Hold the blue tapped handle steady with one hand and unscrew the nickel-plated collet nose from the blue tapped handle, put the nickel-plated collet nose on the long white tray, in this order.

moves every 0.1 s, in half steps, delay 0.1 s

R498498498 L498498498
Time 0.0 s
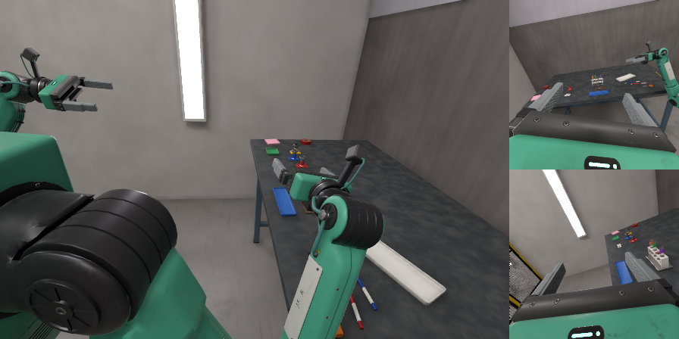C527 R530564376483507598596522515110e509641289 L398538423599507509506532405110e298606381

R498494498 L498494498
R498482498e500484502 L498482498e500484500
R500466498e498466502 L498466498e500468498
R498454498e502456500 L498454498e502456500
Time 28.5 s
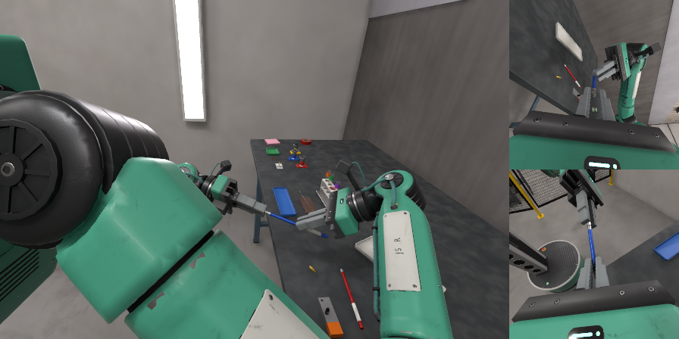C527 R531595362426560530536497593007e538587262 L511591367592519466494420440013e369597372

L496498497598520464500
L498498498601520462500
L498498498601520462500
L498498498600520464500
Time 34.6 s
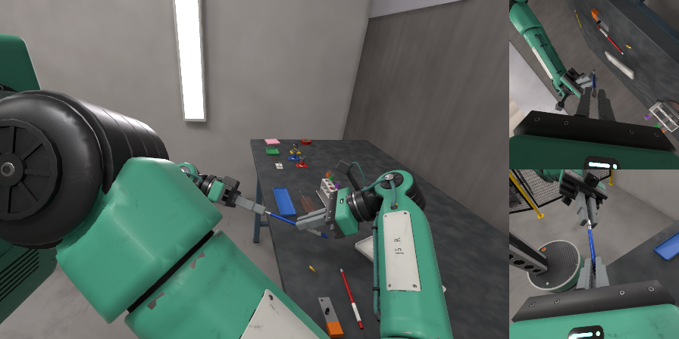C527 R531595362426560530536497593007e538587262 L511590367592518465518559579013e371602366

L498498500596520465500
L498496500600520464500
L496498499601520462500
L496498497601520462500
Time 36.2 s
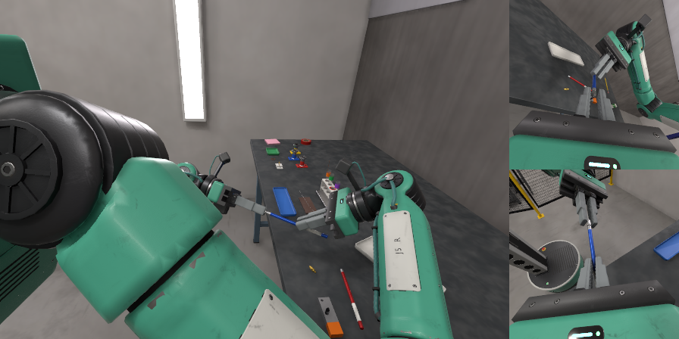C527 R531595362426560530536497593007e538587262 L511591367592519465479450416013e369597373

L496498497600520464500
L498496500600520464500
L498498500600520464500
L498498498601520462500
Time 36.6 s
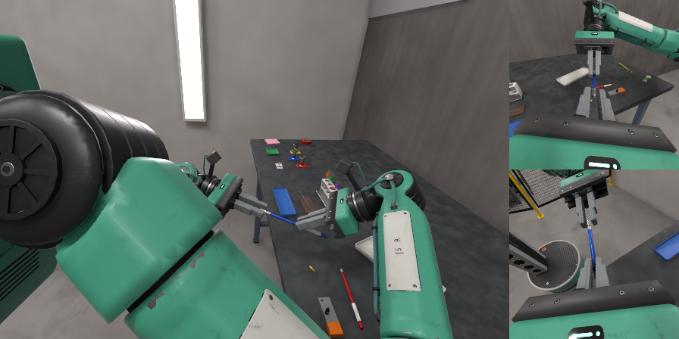C527 R531595362426560530536497593007e538587262 L511590367592518465461529412013e368596374

L496498497600520464500
L496498497600520464500
L498498500600520464500
L498498500600520464500
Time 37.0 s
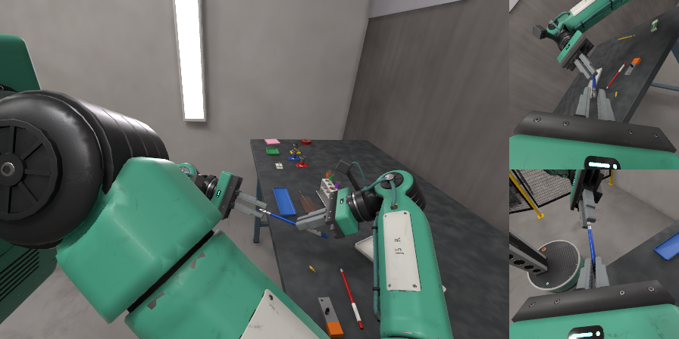C527 R531595362426560530536497593007e538587262 L511591367592518466470589467013e368596374

L498496498600522464500
L498496498592520467500
L498498498557512478500
hold
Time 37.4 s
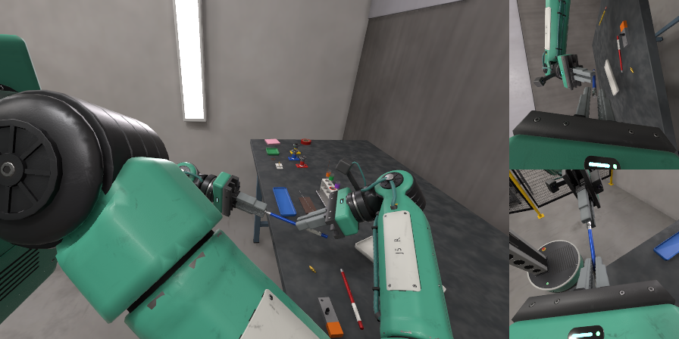C527 R531595362426560530536497593007e538587262 L511590367592518465497591541013e368596374

hold
L496496499500500500486
hold
L498498498
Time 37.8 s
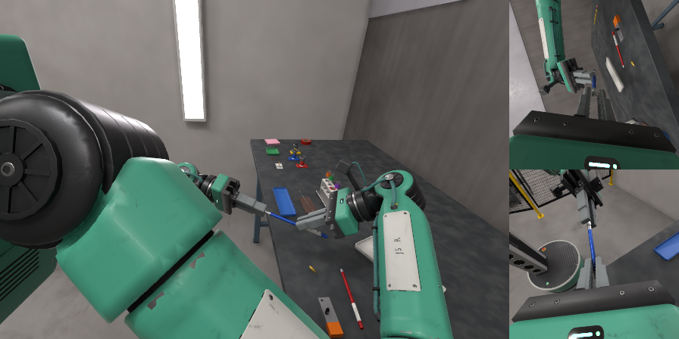C527 R531595362426560530536497593007e538587262 L511590367592518465501588548010e368596374

hold
L498498498493498503500
L498498498458490516500e505504495
L496498497419484529500
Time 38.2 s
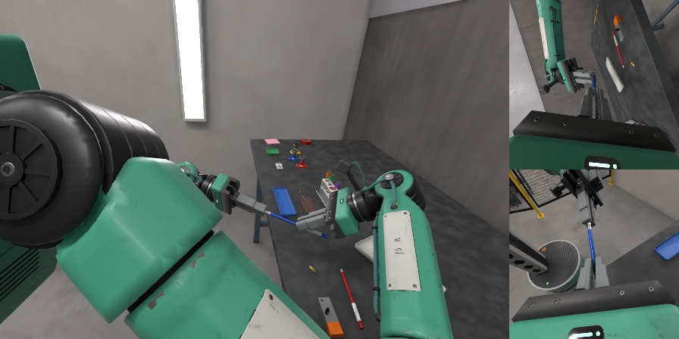C527 R531595362426560530536497593007e538587262 L511590367592518465500589546006e368596374

L498498498402480534500
L498498498400480536500
L498498498400480536500
L498498498402480536500
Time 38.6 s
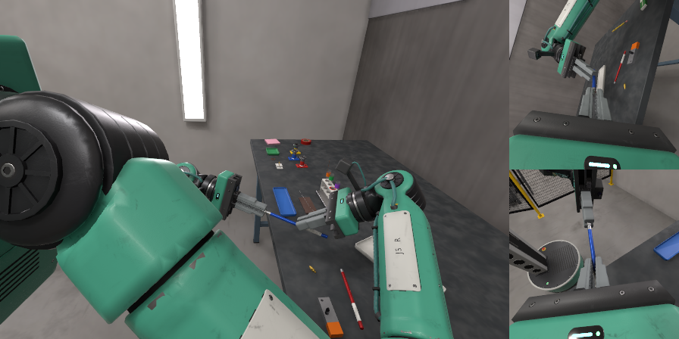C527 R531595362426560530535497593007e538587262 L511590367592518465473594478006e369597373

L498498498402480536500
L498498498400480536500
L498498498400480536500
L496498497400480536500e503504494
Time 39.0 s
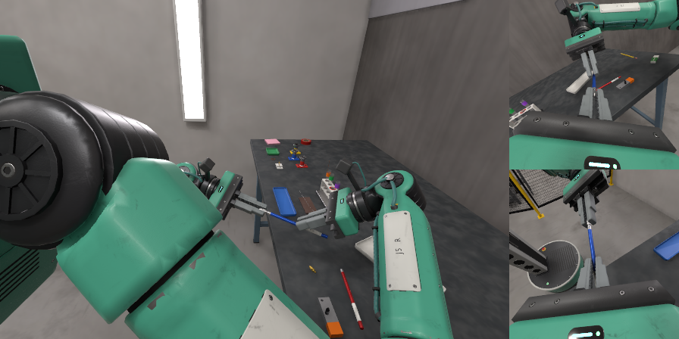C527 R531595362426560530536497593007e538587262 L511590367592518465461542418006e368597373

L496498497402480536500
L498498498402480536500
L498498500400480536500
L498498500400480536500e505504493
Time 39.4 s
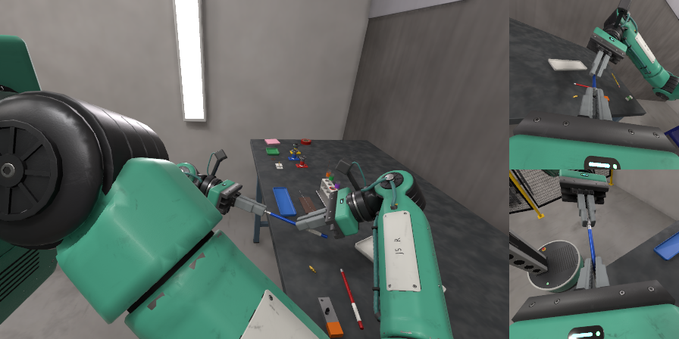C527 R531595362426560530536497593007e538587262 L511590367592518465474462411006e368597373

L498498498400480536500
L498498498402480536500
L498496498399480538500
L498498498400480536500
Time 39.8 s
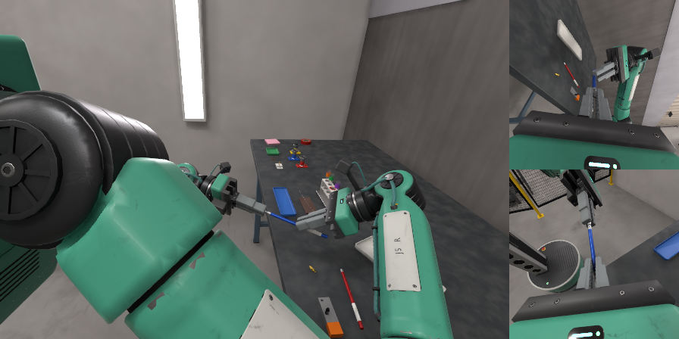C527 R531595362426560530536497593007e538587262 L511591367592518466504407463006e369598372

L498498498402480536500
L496498497402480536500e506506491
L498498498400480536500
L498498498400480536500
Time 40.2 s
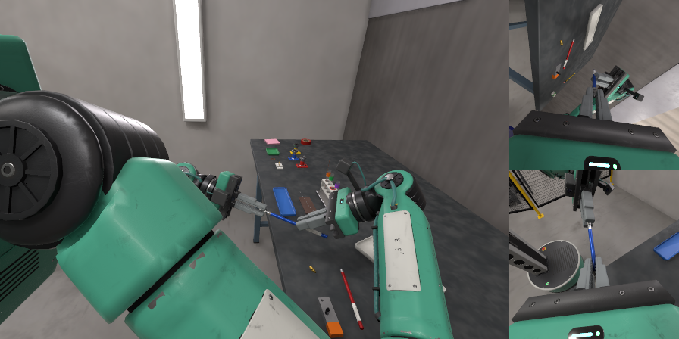C527 R531595362426560530536497593007e538587262 L511590367592518466532413539006e369599371

L498498498400480536500
L498498498400480536500
L498498498400482536500
L498498498400482536500
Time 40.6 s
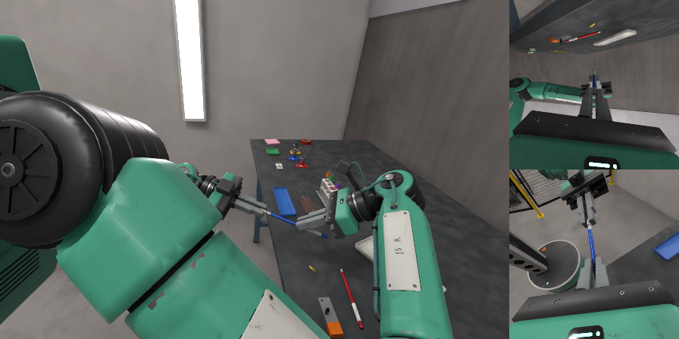C527 R531595362426560530535497593007e538587262 L511590367592518466538477590006e369600369

L498498498400480536500
L496498497408482533500
L496498497443488522500
hold
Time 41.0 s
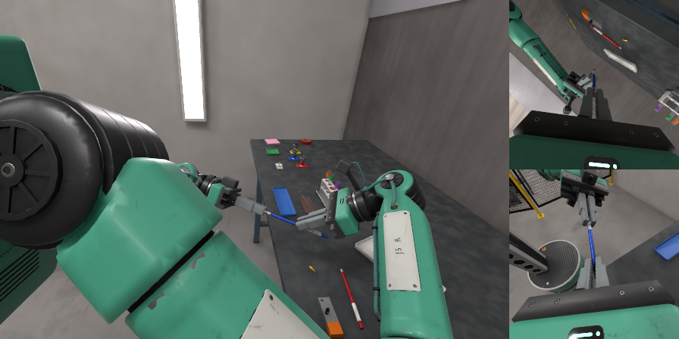C527 R531595362426560530535497593007e538587262 L511590367592518465520553582006e370601368

L498498498498500502500
hold
L498498498500500500510
L498498498500500500508
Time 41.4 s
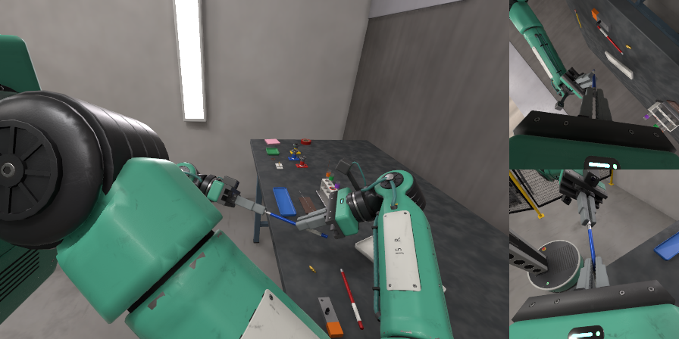C527 R531595362426560530535497593007e538587262 L511590367592519466517561577006e370601368

hold
hold
L496498499509502498500
L496498499544510484500
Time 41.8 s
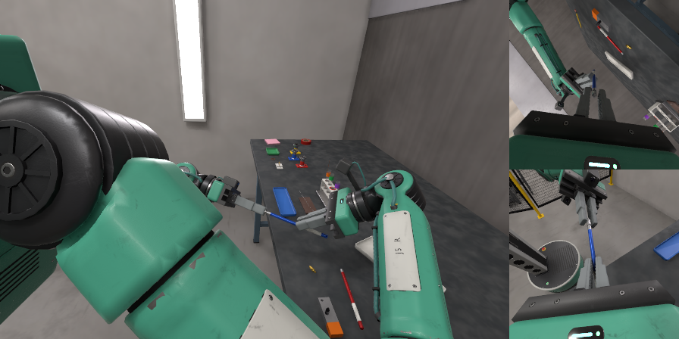C527 R531595362426560530536497593007e538587262 L511590367592519465517560578014e370601368

L498498498581516471500
L498498498597518463500
L498496498601520462500
L498496500600520464500
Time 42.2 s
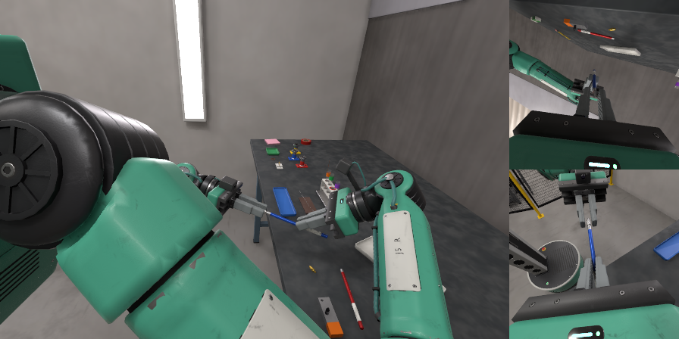C527 R531595362426560530536497593007e538587262 L511591367592518466535501594014e370600369

L498498500600520464500
L498498498600520464500
L496498497600520464500
L496498497600520464500
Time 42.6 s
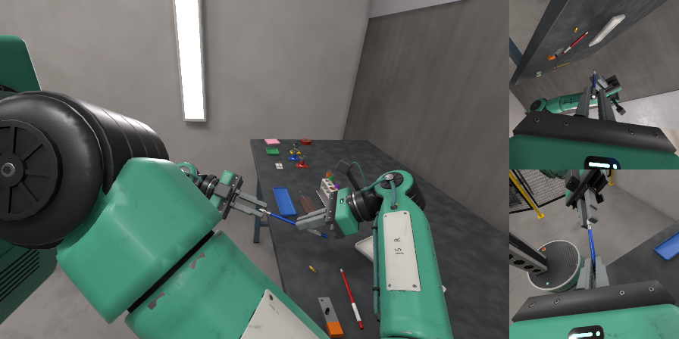C527 R531595362426560530536497593007e538587262 L511590367592519465537427558014e369598371

L498498498601520462500
L498496500601520462500
L498496500600520464500
L498498498600520464500
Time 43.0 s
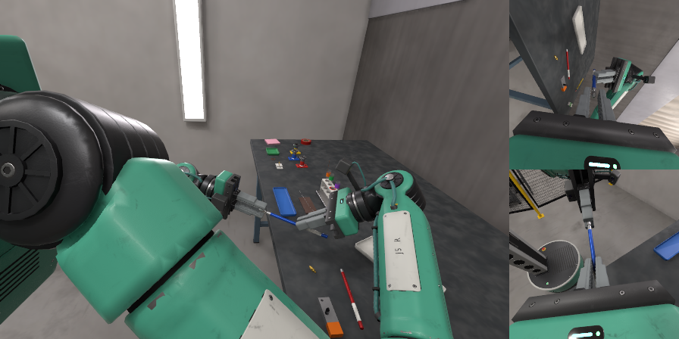C527 R531595362426560530536497593007e538587262 L511590367592518466514402484014e369598372

L496498497598520464500
L496498497600520464500
L498498498601520462500e505502495
L498498500601520462500
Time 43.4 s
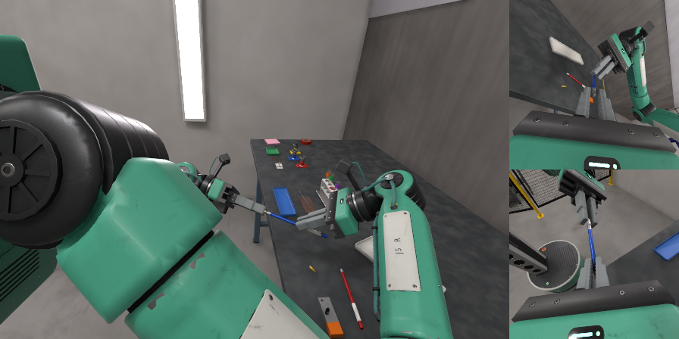C527 R531595362426560530536497593007e538587262 L511590367592519466482442421014e368597373

L498498498600520464500
L498498498600520464500
L496498497600520464500
L496498499600520464500
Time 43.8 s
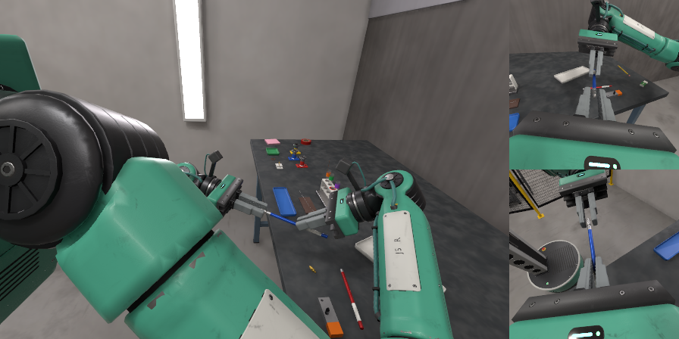C527 R531595362426560530536497593007e538587262 L511591367592518466462519409014e368597373

L498498500600520464500
L498498498600520464500
L498496498600522464500
L498496500600522464500
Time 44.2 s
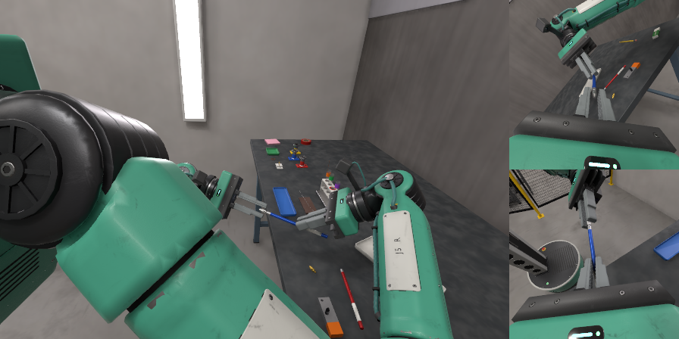C527 R531595362426560530536497593007e538587262 L511591367592519466467584458014e368596374

L498498498601520462500
L496498497601520462500
L496498497592518467500
L498498500557512480500
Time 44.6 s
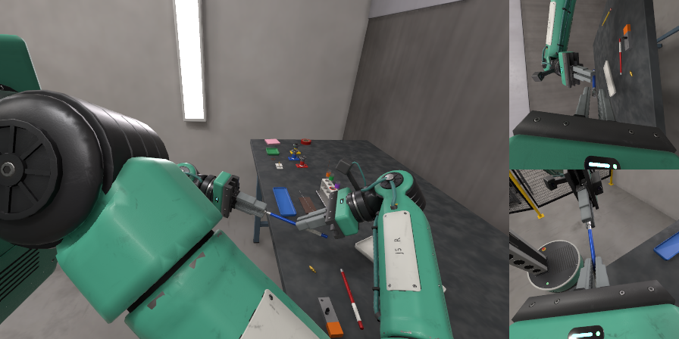C527 R531595362426560530536497593007e538587262 L511590367592518465494594533014e368596374

L498498498520504494500
hold
L496498497500500500486
hold
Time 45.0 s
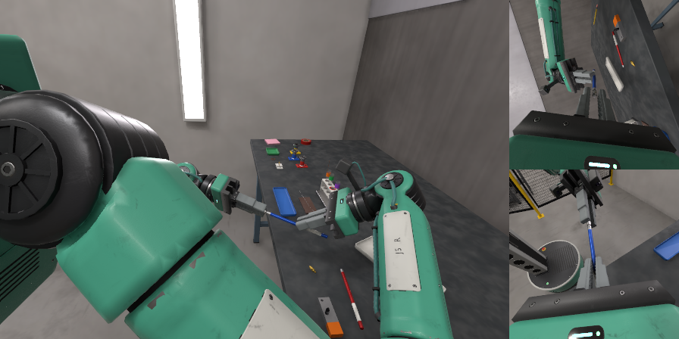C527 R531595362426560530536497593007e538587262 L511590367592518465501588548014e368596374

hold
hold
L498498500493498503500
L498498500459492515500
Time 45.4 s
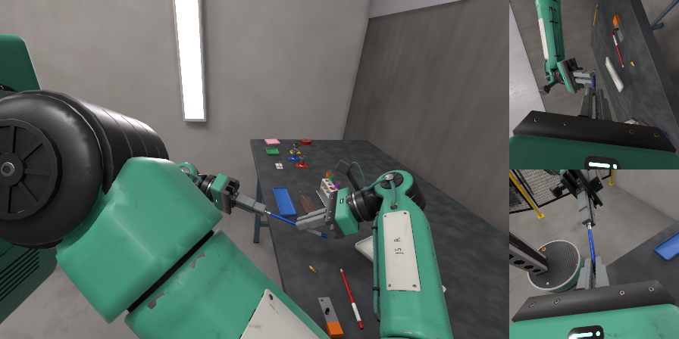C527 R531595362426560530536497593007e538587262 L511591367592518465500588547006e368596374

L498498500419484529500e505504493
L498498498402480536500
L496498497402480536500
L496498497402480536500
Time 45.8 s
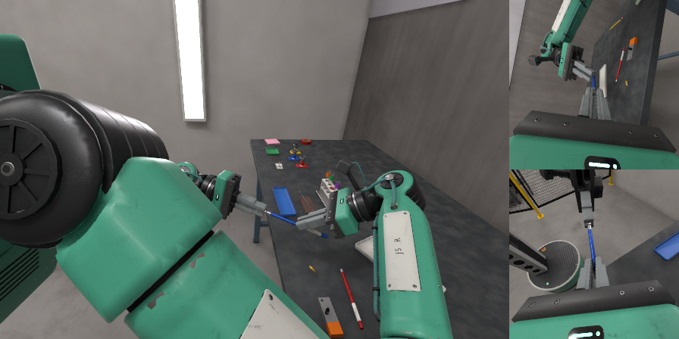C527 R531595362426560530536497593007e537587262 L511590367592518465476596488006e368596373

L498498500400478536500
L498498500400478536500
L498498498402480536500
L496498497402480536500e505504495
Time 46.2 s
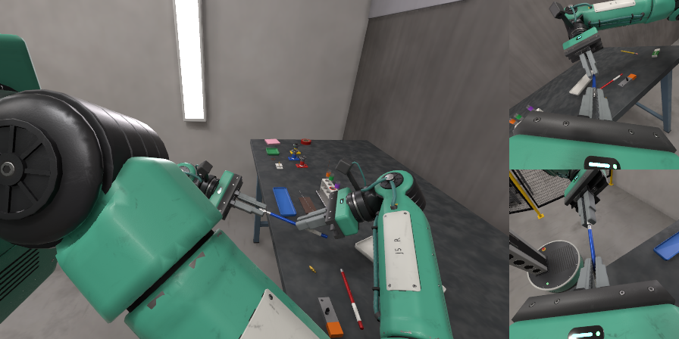C527 R531595362426560530536497593007e538587262 L511590367592518465461551423006e368596374

L496498497400480536500
L498498498400480536500
L498496500400480536500
L498498500400480536500
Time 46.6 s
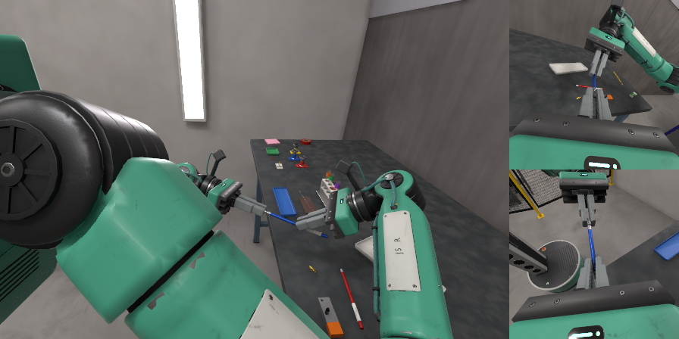C527 R531595362426560530536497593007e538587262 L511590367592518465471472409006e368597373

L498498498400480536500
L496498497402480536500
L496498497401480538500e505502497
L498498498399480538500
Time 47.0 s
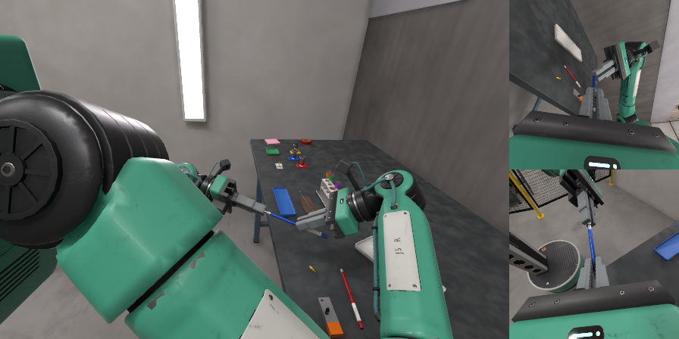C527 R531595362426560530536497593007e538587262 L511590367592518466500411454006e368597373

L498498498400480536500
L498498498402480536500
L496498497400480536500
L496496497400480536500
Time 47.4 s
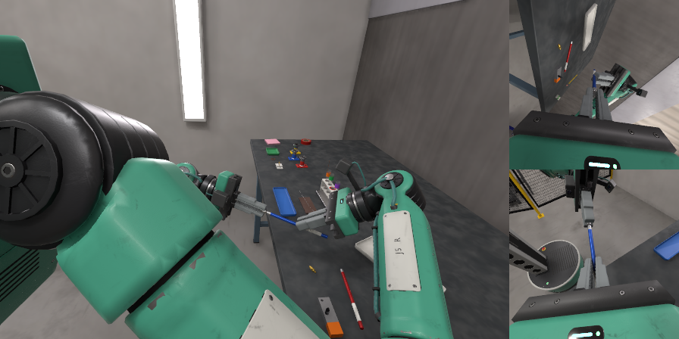C527 R531595362426560530535497593007e538587262 L511590367592518466529409530006e369598372

L498498498400480536500
L498498498400480536500
L498498498400482536500
L496498497400482536500e508506489
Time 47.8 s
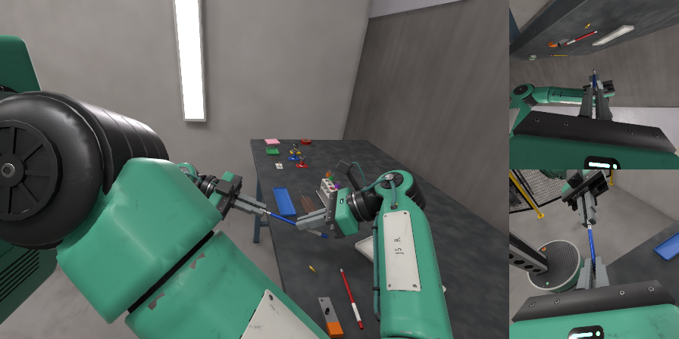C527 R531595362426560530535497593007e538587262 L511590367592518466539467586006e369599371

L496498497402480536500
L498498498402480536500
L498498498406482533500
L498498498441490521500
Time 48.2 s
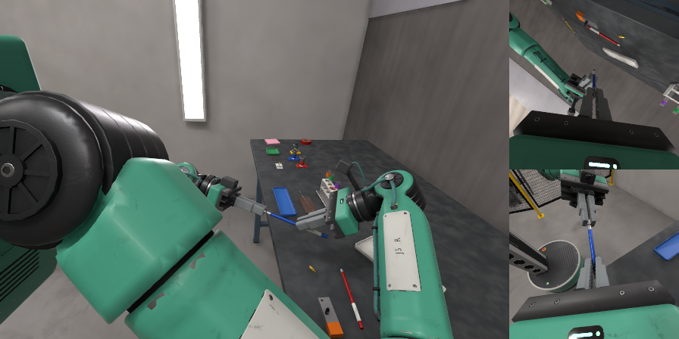C527 R531595362426560530535497593007e538587262 L511590367592518466523545586006e370600369

hold
L498498498498500502500
L496498497
hold
L498498498500500500510
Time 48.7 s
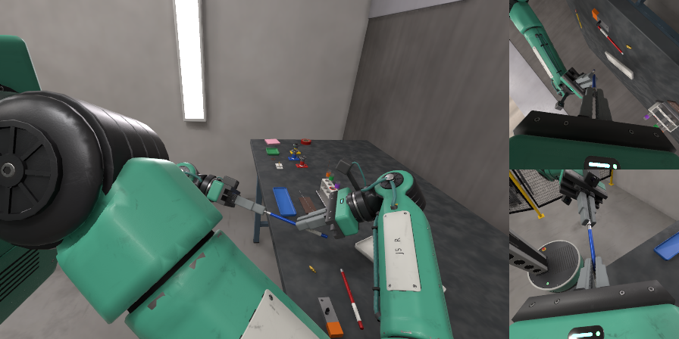C527 R531595362426560530535497593007e538587262 L511590367592518465517561577006e370601368

L498498498500500500508
hold
hold
L496498499509502498500
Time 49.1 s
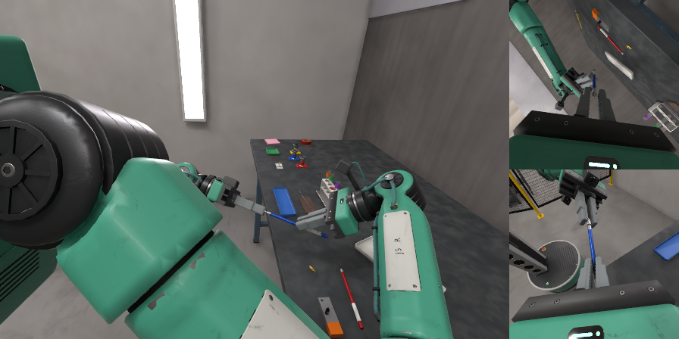C527 R531595362426560530536497593007e538587262 L511590367592518465517561577014e370601368

L498498500544508484500
L498498498581516471500
L498498498598520466500
L498496500600520464500
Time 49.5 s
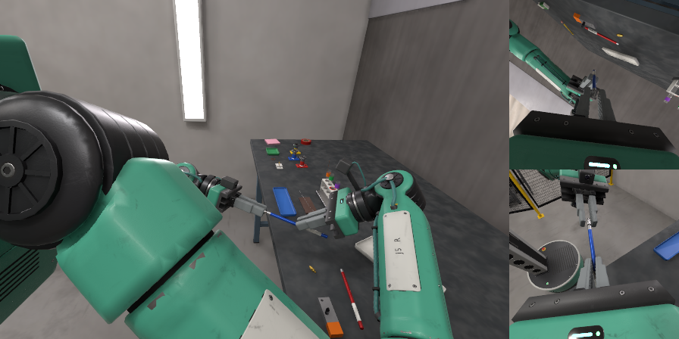C527 R531595362426560530536497593007e538587262 L511591367592519465531521593014e370600369

L498496500601520462500
L496498497601520462500
L496498497598520464500
L498496498600520464500
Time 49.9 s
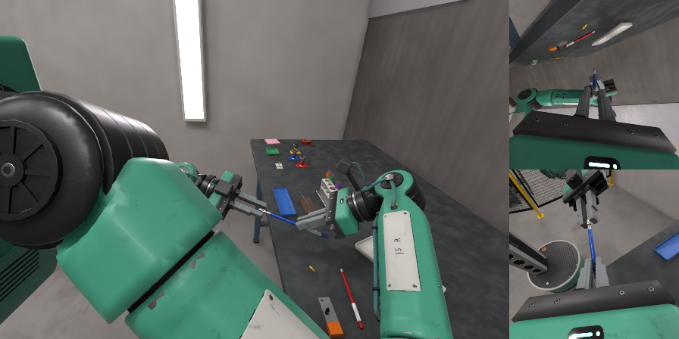C527 R531595362426560530536497593007e538587262 L511591367592518465539443572014e369599371

L498498500600520464500
L498498500600520464500
L498498500601520462500
L496498497601520462500
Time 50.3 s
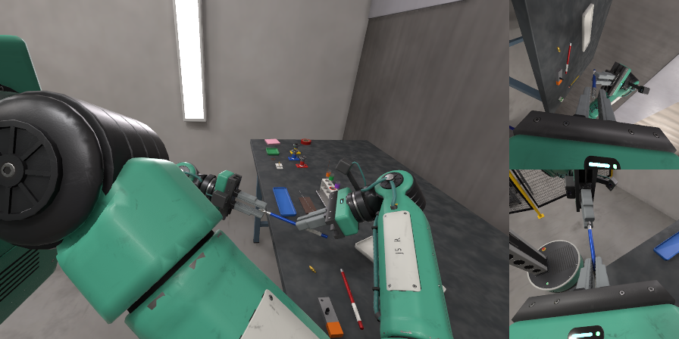C527 R531595362426560530536497593007e538587262 L511590367592519465521402504014e369597373

L496498497600520464500
L498496498600520464500
L498498498601520462500
L498498498598520464500
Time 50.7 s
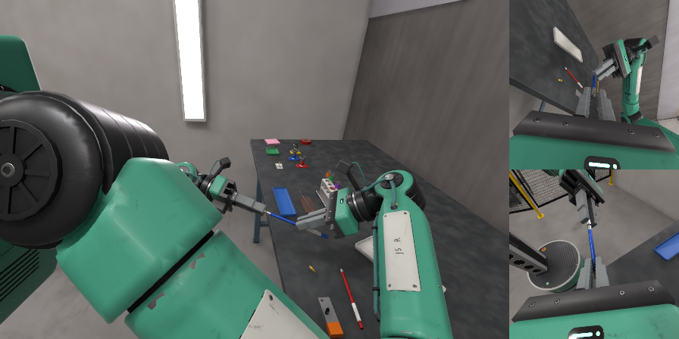C527 R531595362426560530536497593007e538587262 L511590367592519465490427433014e368597373

L496498499598520464500
L496498499601520462500
L498498498600520464500
L498498498600520464500
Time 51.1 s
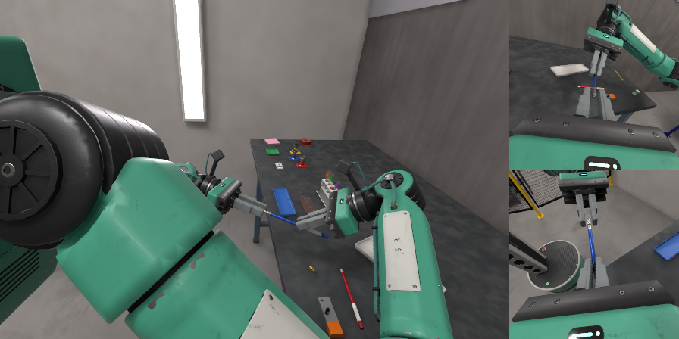C527 R531595362426560530536497593007e538587262 L511591367592518465465499406014e368597374

L498496498601520462500
L498498500600520464500
L496498497600520464500
L496498497600520464500
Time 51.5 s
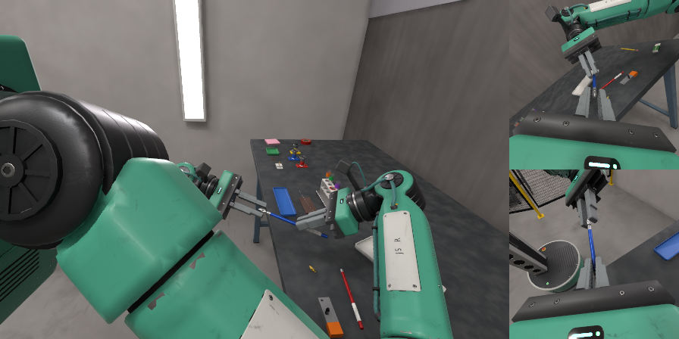C527 R531595362426560530536497593007e538587262 L511590367592518466463572441014e368596374

L498498498600520464500
L498496500600520464500
L498496498600520464500
L498498498594520465500
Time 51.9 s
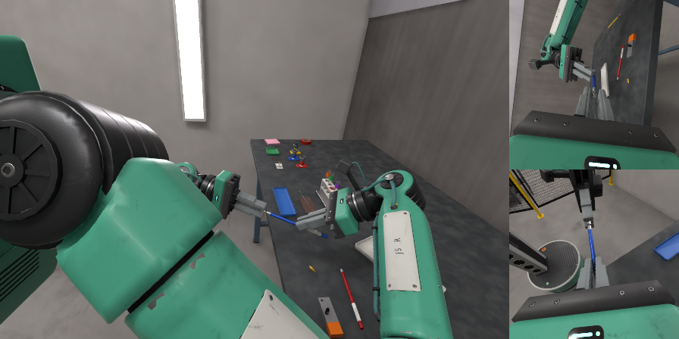C527 R531595362426560530536497593007e538587262 L511590367592518466486598515014e368596374

L498498498557512478500
L496498499520504494500
hold
L498498498500500500486
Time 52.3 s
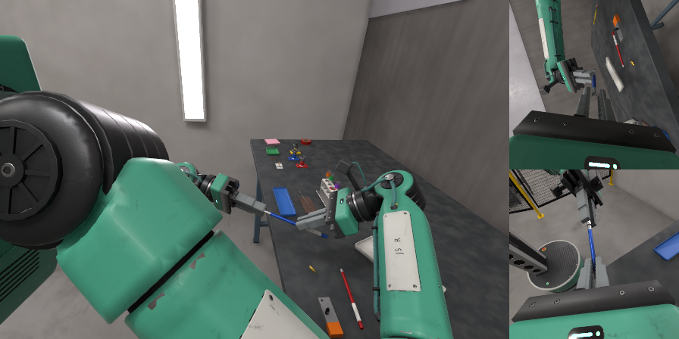C527 R531595362426560530536497593007e538587262 L511590367592518465501587549014e368596374

hold
hold
hold
L496498497493498503500
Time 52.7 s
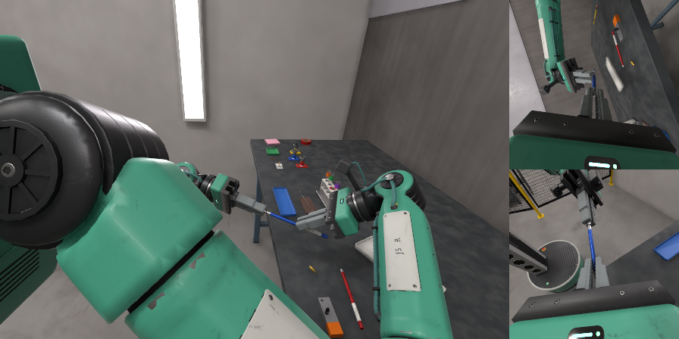C527 R531595362426560530536497593007e538587262 L511590367592518465501587548006e368596374

L496498497456492516500e505504493
L498498500419484529500
L498498498404480535500
L498498498402480536500
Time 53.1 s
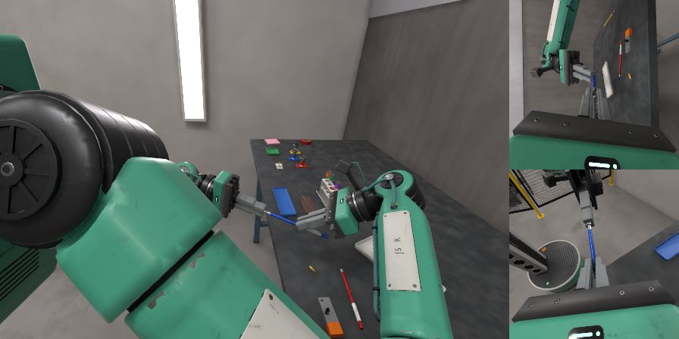C527 R531595362426560530536497593007e538587262 L511590367592519465483598508006e368596374

L496498497400480536500
L498496500400480536500
L498498500400480536500
L498498498400480536500e503504494
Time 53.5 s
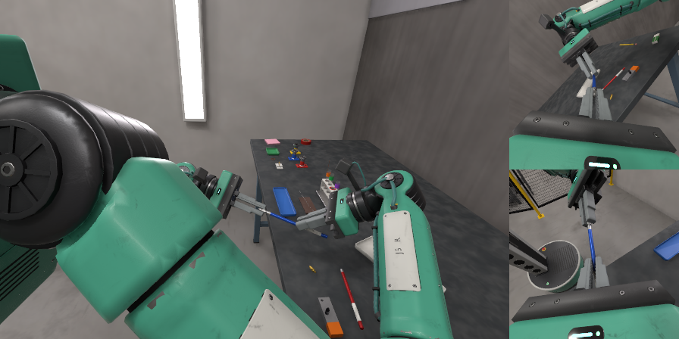C527 R531594362426560530536497593007e538587262 L511590367592518465462567436006e368596374

L496498497400478536500
L496496497402480536500
L498498500402480536500
L498498500400480536500e505504495
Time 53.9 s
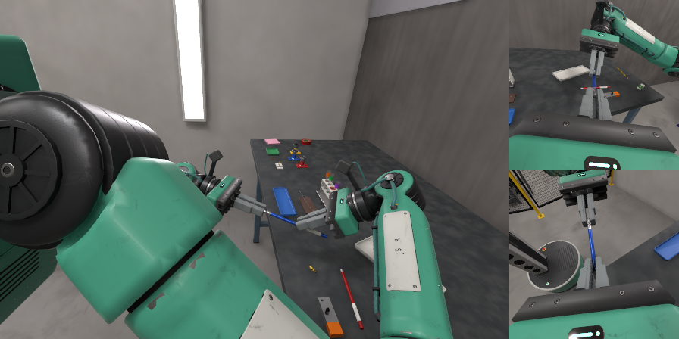C527 R531594362426560530536497593007e538587262 L510590367592518465466492406006e368597374

L498498498400480536500
L498498498402480536500
L496498497402480536500
L496498497399480538500e505502495
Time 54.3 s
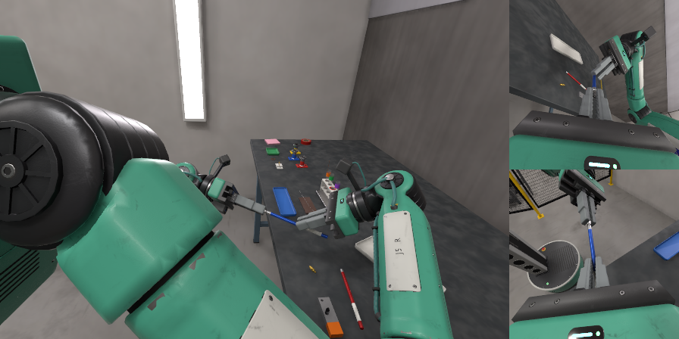C527 R531595362426560530536497593007e538587262 L511590367592518465492422438006e368597373

L498498498399480538500
L498498498400480536500
L498498500400480536500
L496498499400480536500
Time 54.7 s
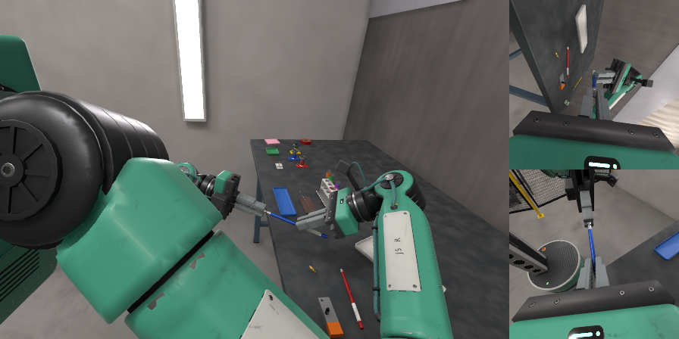C527 R531595362426560530536497593007e538587262 L511590367592518466523403511006e368598372

L496498497400480536500
L498498498402480536500e505504493
L498498498402482536500
L498498498400480536500
